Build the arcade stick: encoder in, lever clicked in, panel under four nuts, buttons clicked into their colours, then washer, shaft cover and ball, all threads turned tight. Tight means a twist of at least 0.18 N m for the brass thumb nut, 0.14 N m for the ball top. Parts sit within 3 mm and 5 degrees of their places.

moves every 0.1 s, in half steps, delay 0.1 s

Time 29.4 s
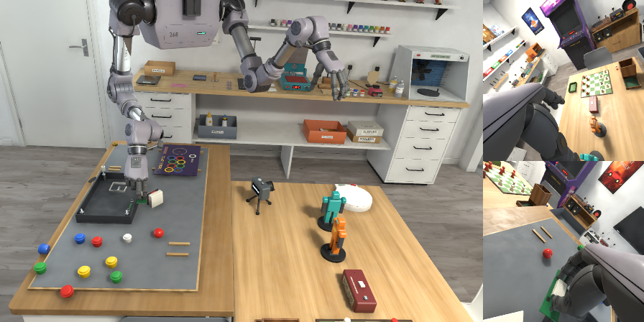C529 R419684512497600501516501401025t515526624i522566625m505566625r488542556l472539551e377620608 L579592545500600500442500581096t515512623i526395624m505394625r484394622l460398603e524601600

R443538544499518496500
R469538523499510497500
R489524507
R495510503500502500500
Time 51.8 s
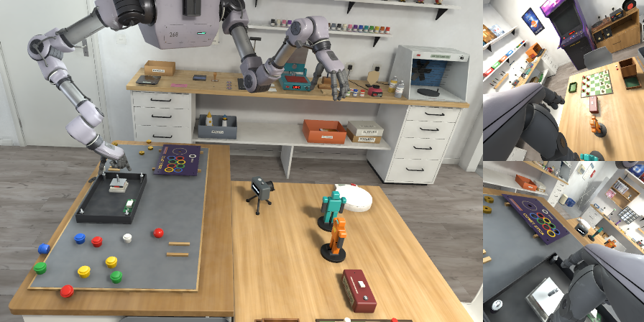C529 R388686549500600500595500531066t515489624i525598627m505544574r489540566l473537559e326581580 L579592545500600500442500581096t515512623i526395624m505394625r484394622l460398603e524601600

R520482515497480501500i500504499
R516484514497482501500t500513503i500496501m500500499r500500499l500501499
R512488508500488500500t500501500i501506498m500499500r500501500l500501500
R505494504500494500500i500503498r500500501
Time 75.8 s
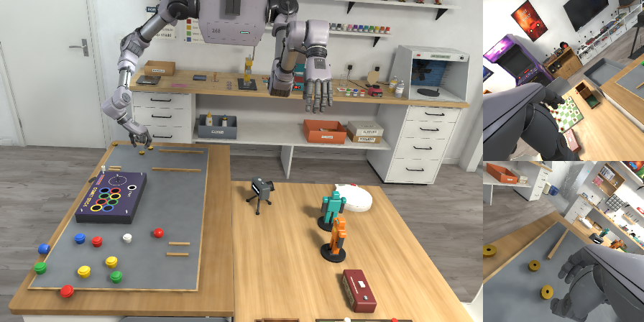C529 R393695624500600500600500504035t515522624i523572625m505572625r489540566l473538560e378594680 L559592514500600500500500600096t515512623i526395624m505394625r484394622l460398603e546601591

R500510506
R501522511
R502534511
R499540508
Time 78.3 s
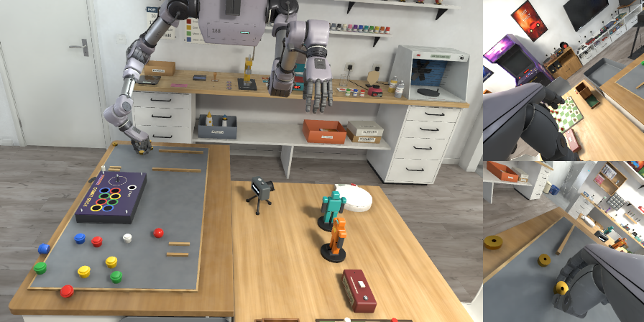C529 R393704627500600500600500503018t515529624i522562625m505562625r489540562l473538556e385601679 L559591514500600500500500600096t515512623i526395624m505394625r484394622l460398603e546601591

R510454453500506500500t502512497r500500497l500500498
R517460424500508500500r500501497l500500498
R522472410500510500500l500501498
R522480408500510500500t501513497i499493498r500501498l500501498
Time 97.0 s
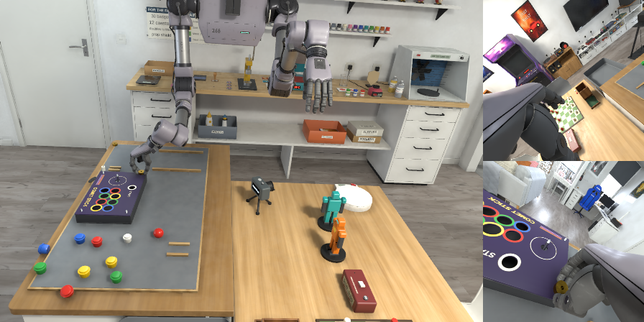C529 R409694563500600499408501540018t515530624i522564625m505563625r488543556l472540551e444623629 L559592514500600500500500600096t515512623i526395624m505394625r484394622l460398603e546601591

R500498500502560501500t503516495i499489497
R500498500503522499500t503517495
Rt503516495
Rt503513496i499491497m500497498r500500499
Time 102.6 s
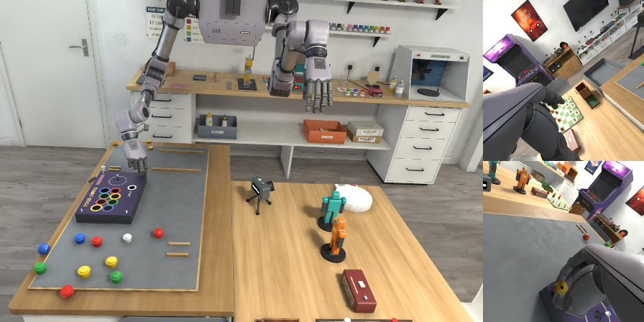C529 R409694563501600501545501411018t515530624i522564626m505563624r488543556l472539551e410621659 L559592514500600500500500600096t515512623i526395624m505394625r484394622l460398603e546601591

R502500501499606502500t504519494i499487496m500494498
R503500499499604504500
R503500499499604504500t503516495i499488496m500495498
R503500499501602503500t503514496i499490497m500497499
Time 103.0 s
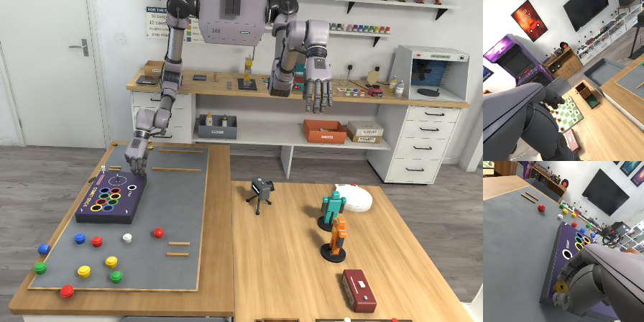C529 R409694563501600500460501408017t515531624i522564626m505562624r488543555l472540551e433625662 L559592514500600500500500600096t515512623i526395624m505394625r484394622l460398603e546601591

R503500499501606503500t503513496
R501500498501608503500t502512497
R501500498501604503500m500498499
R501500498501604503500
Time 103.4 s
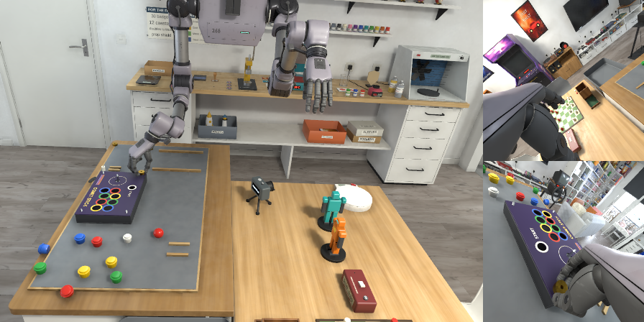C529 R409694563501600500411501455017t516530624i522564626m505562624r488543555l472540551e442626653 L559592514500600500500500600096t515512623i526395624m505394625r484394622l460398603e546601591

R501500498501604503500t502512496i499491497
R501500498502606501500
R501500498502604501500t503512497
R499498497504598501500t504516496i499490497m500496499
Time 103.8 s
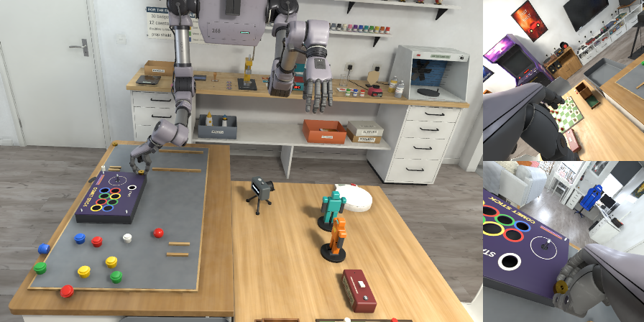C529 R409695563501600499404501529018t515530624i522563626m505562624r488543555l472540551e445624634 L559592514500600500500500600096t515512623i526395624m505394625r484394622l460398603e546601591

R500498500504560501500t504520494i499488496m500494498
Rt504520493i499487496
Rt504518494i499488496m500495498
R498498499t503511497i499492498m500499500
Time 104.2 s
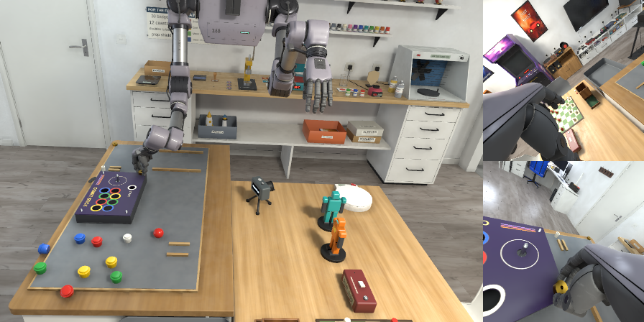C529 R409694563500600500428500570017t515531624i522563626m505562624r488543555l472540551e443621621 L559592514500600500500500600096t515512623i526395624m505394625r484394622l460398603e546601591

Rt503510497
hold
Rt501505499i500496499m500499500
Rt500501500i500500499
R501500498498476499500t499500500i500501500m500501500
R501500498498436499500t500500499i500501500
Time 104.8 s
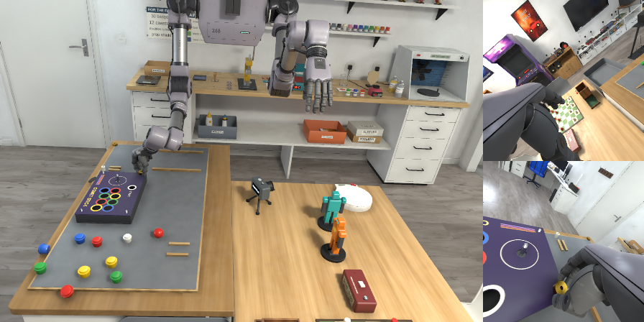C529 R409694563500600500424500564020t515529624i522565626m505563625r488543555l472540551e443621623 L559591514500600500500500600096t515512623i526395624m505394625r484394622l460398603e546601591

R502502501500406500500i500501500m500501499
R502500501500398500500t500499500i500501500
R501500503500396500500t500495501i500504500m500504500r500500501
R501502503498394499500t500495501i500504500m500506501r500498505l500499504
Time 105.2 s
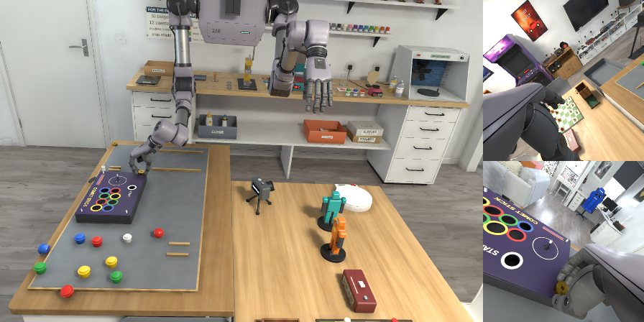C529 R409694563500600501400500506023t515527624i522566626m505565624r488543555l472540551e445625637 L559591514500600500500500600096t515512623i526395624m505394625r484394622l460398603e546601591

R499502502498396499500t500497500m500504501r500499505
R499500502498396499500r500499505l500499504
R499500502498396499500t500501500r500499505l500499504
R499500502498398499500r500499505l500499504
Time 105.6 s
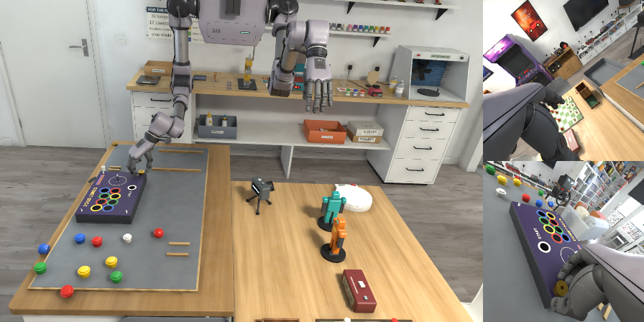C529 R409694563500600501432501427031t515524624i522570626m505570625r489541562l473538556e438626659 L559592514500600500500500600096t515512623i526395624m505394625r484394622l460398603e546601591

R499500502499396497500l500499503
R498500499499396497500
R498500499499398497500l500500501
R500500500499396497500
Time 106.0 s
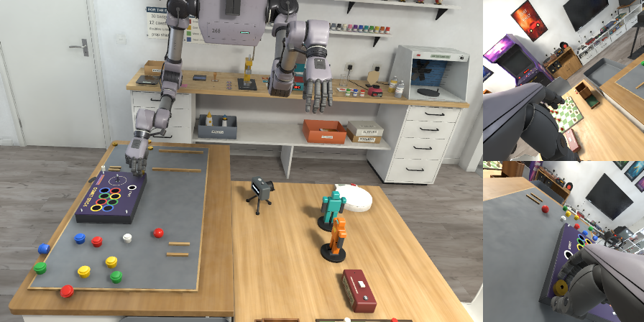C529 R409695563499600501492501400030t515525625i522570626m505570625r489541566l473538559e426624664 L559592514500600500500500600096t515512623i526395624m505394625r484394622l460398603e546601591

R500498500501394498500
R500498500501394496500
R501498498501394496500
R501498498501394496500
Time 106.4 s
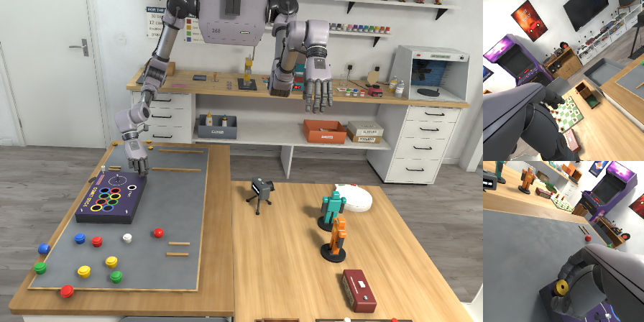C529 R409695564498600500565501424030t515525625i522570626m505570625r489541566l473538559e408620657 L559592514500600500500500600096t515512623i526395624m505394625r484394622l460398603e546601591

R501498498501398496500
R500498500503396497500
R500498500503394497500
R503498499503396499500
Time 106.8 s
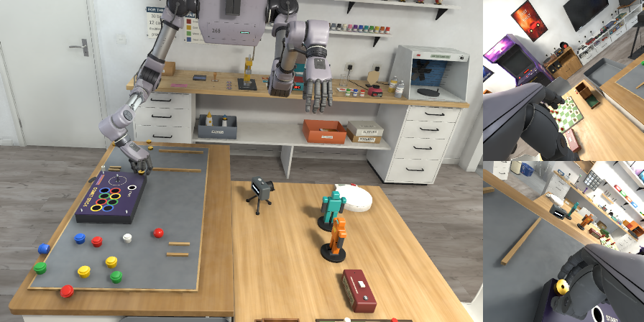C529 R409695563499600499600501502030t515525625i522570626m505570625r489541566l473538559e407618631 L559592514500600500500500600096t515512623i526395624m505394625r484394622l460398603e546601591

R503498499504396499500
R503498499504396499500
R503496499504420499500
R502496501504460501500
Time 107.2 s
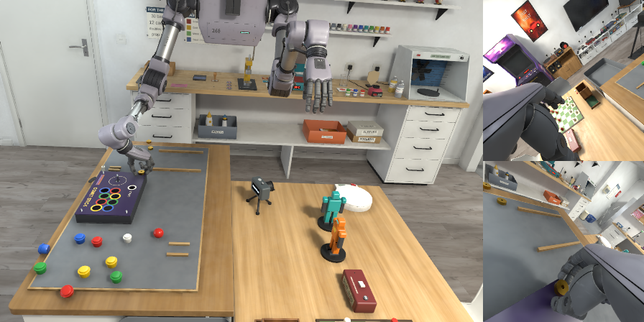C529 R409695563501600499578500562030t515525625i522570626m505570625r489541566l473538559e416615615 L559591514500600500500500600096t515512623i526395624m505394625r484394622l460398603e546601591

hold
hold
hold
Rt500504500i500495500m500496500
Rt500506500i499494500m500495500
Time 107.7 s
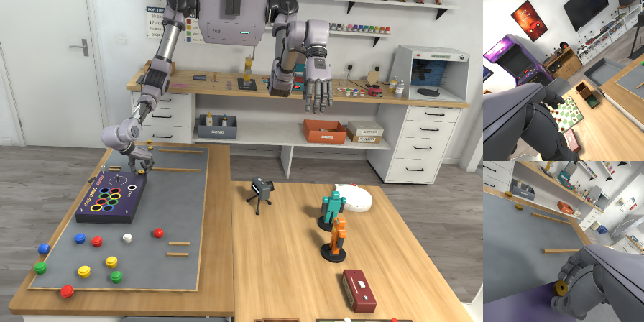C529 R409694563500600500572500570029t515525625i522569626m505569625r489541566l473538559e419614611 L559592514500600500500500600096t515512623i526395624m505394625r484394622l460398603e546601591

R502500501500502500500i499494500m500495500
Rt500505499i500496499m500497499
Rt501518494i499490497m500493497r500500498l500500498
R500500500500502500500t503529488i499486494m500488494r500500497
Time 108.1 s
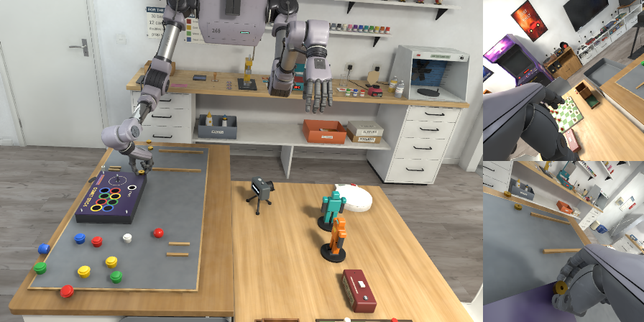C529 R409694563500600500572500569018t515530624i522564626m505563625r489541565l473538559e419614611 L559592514500600500500500600096t515512623i526395624m505394625r484394622l460398603e546601591

Rt503526490i499487496m500490496r500500497l500500497
R499500502501508498500i499486495m500490496r500500497
R499500502500544500500t504524491r500500497l500500498
R501500503500582500500t504522492i499487496m500491497r500500497l500500498
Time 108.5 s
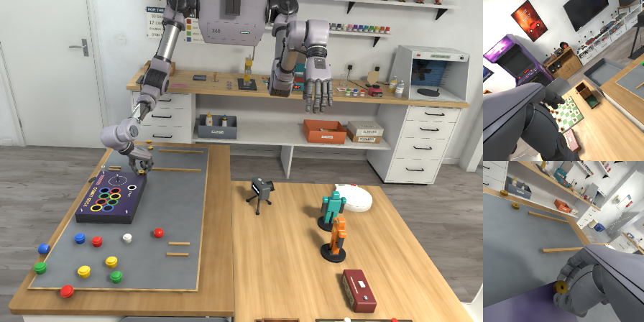C529 R409694563500600500582500558017t514531624i522564625m505562624r489541561l473538556e417615614 L559591514500600500500500600096t515512623i526395624m505394625r484394622l460398603e546601591

R501500503500600500500t504519494i499489497m500493497r500501497l500500498
R501500503498604499500t504517495i499490497m500494498r500501497l500501498
R501500503498604499500t503514496i499491498m500495498l500501498
R501500503499606497500t503513497i499492498m500496499r500501498l500501498
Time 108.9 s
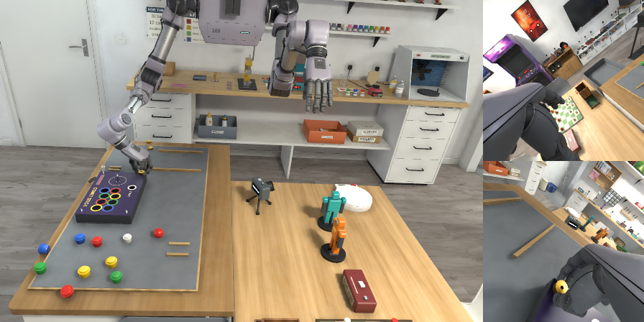C529 R409694563499600501599501487017t515531624i522564626m505563624r488542557l473539553e406618635 L559592514500600500500500600096t515512623i526395624m505394625r484394622l460398603e546601591

R502500501499606497500t502511497i499493498m500497499l500501498
R502500501498606499500t502510497i499494498r500501499
R502500501497606501500t502508497i500495498m500498499l500501499
R502500501497606501500t502507498
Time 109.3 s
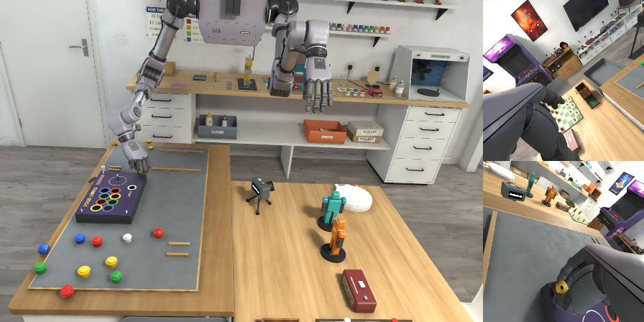C529 R409694563500600501569501427018t515530624i522564626m505563625r488543556l472540551e405619651 L559592514500600500500500600096t515512623i526395624m505394625r484394622l460398603e546601591

R502500501497606501500t502511497i499493498m500496499
R502500501497606501500t503518494i499489497m500493497r500500501l500500501
R502500501499604502500t504526490i499485495m500489495
R503500499499602502500t504525491
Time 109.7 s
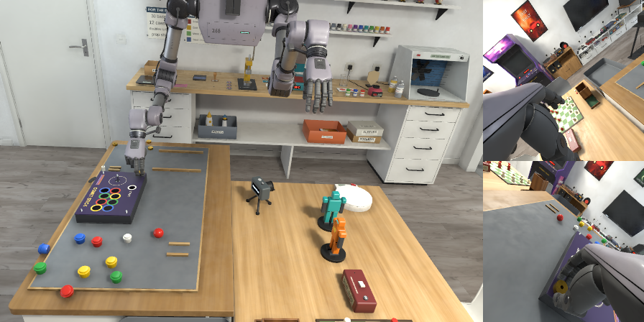C529 R409694564501600501497501400017t515531624i522564625m505563624r488543556l472540551e419623664 L559592514500600500500500600096t515512623i526395624m505394625r484394622l460398603e546601591

R503500499499606502500m500490496r500500499l500500499
R501498498499606502500
R501498498501606503500t503522492m500491497
R501500496501606503500t503520493i499487496m500492497
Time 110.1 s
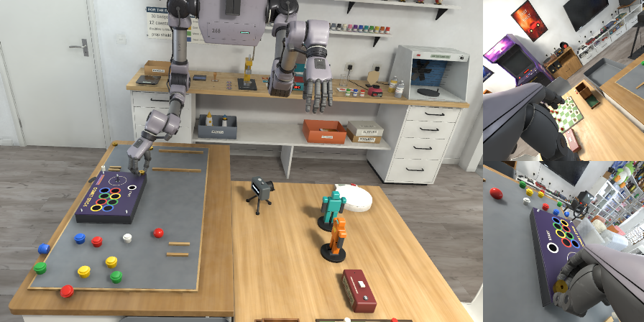C529 R409694563502600500422501438017t515531624i522564625m505562624r488543556l472540551e439626657 L559592514500600500500500600096t515512623i526395624m505394625r484394622l460398603e546601591

R501500498501604503500t503518495i499489497m500493498
R499498497501606503500t503516495m500494498
R499498497501604503500t503515495i499490497m500495498
R499500497502606501500t502513496i499492498m500497499
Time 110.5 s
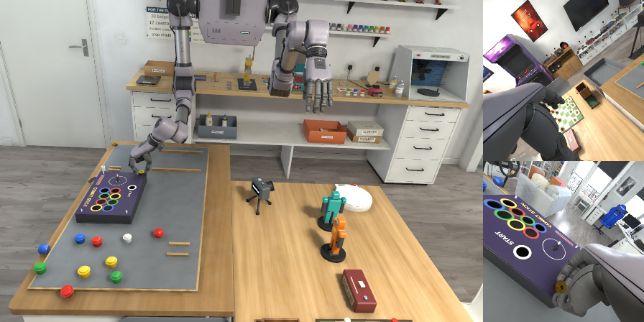C529 R409694563501600499400501501017t515530624i522564625m505562625r488543556l472540551e445626644 L559592514500600500500500600096t515512623i526395624m505394625r484394622l460398603e546601591

R499500497502604501500t502511497i499493498m500498499
R498498499502598501500t502512497m500497499
R500498500502562501500t503513497i499492498
Rt503514496m500496498
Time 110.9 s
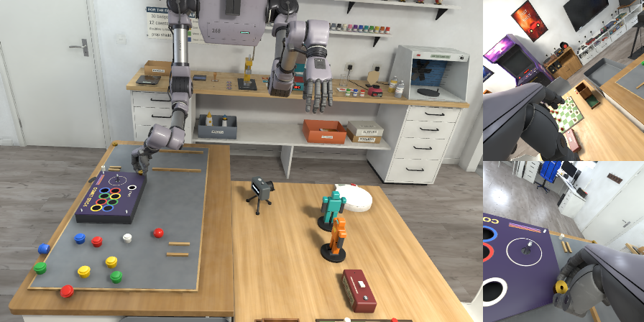C529 R409694563500600499426501567018t515530624i522564625m505563625r488543556l472540551e443622624 L559591514500600500500500600096t515512623i526395624m505394625r484394622l460398603e546601591

R498498499503504499500
R498498499t502508498i499494498m500498499
Rm500499500
Rt501507499i500496499
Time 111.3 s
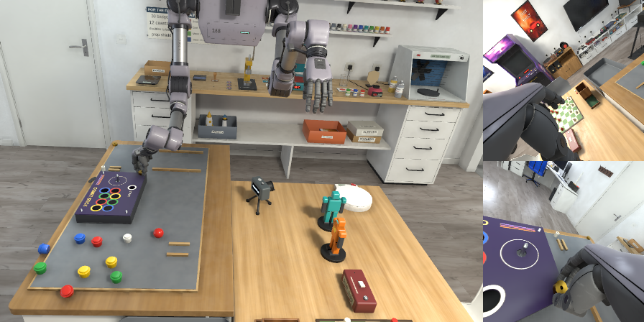C529 R409694563500600500429500570018t515530624i522564626m505563625r488543556l472540551e442621621 L559592514500600500500500600096t515512623i526395624m505394625r484394622l460398603e546601591

Rt500503500i500499500m500499500
R500500500500492500500t500501500i500501500m500500499
R500500500500454500500t500500499m500501500
R500500500500416500500t500499500i500501500m500501500
R501502503498398499500t500499500m500501500
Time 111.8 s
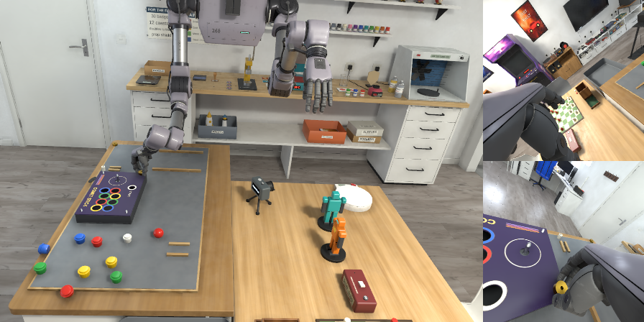C529 R409694563500600500420500559021t515529625i522565626m505564625r488543556l472540551e443622624 L559591514500600500500500600096t515512623i526395624m505394625r484394622l460398603e546601591

R500500500498394499500t500497500i500503500m500503500
R502500501497396501500t500495500i500505500m500505500r500499503l500499502
R501500503497394501500t500496499m500503500r500499505l501498505
R501500503498394499500t500499499i500501499m500502500r500499505l501498506
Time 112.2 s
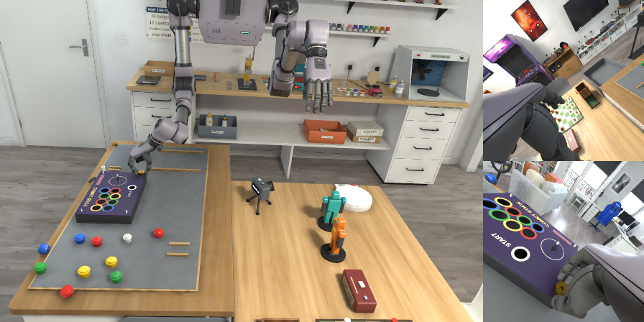C529 R409694563500600501403500477029t515524625i522569626m505568625r488542557l472539552e443626650 L559592514500600500500500600096t515512623i526395624m505394625r484394622l460398603e546601591

R499500502498392499500r500499505l500499505
R500500500498394499500r500499505l500500504
R499500502498394499500r500499504
R497500501498396499500
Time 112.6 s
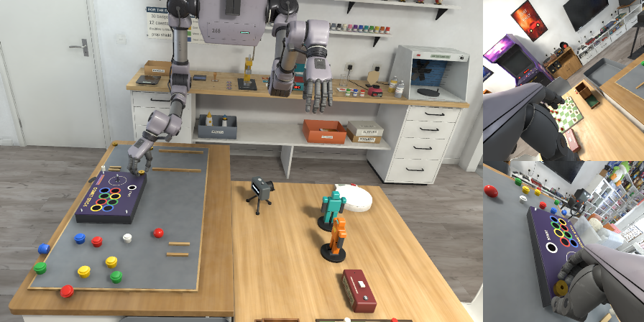C529 R409694563500600501440501420030t515524624i522569625m505569625r489541564l473538558e436626661 L559592514500600500500500600096t515512623i526395624m505394625r484394622l460398603e546601591

R498500499499398497500t500500501
R498498499499398497500
R500498500499394497500
R500498500501394498500
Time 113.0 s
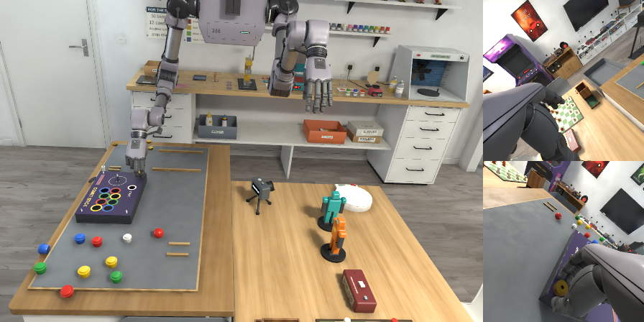C529 R409695564499600500522500402030t515524625i522569625m505569625r489540566l473538559e414622662 L559592514500600500500500600096t515512623i526395624m505394625r484394622l460398603e546601591

R501498498501392496500
R499498497501394496500
R499498497501396496500
R501498498501396496500
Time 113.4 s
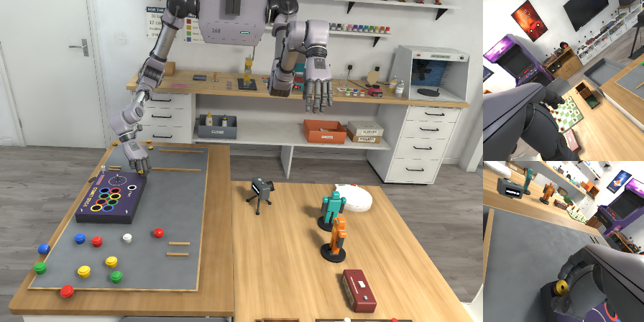C529 R409695564498600500585501447030t515524625i522569625m505569625r489540566l473538559e404619645 L559592514500600500500500600096t515512623i526395624m505394625r484394622l460398603e546601591

R501496498501394498500
R501498498503396499500
R503498499504394499500
R503496499503394499500
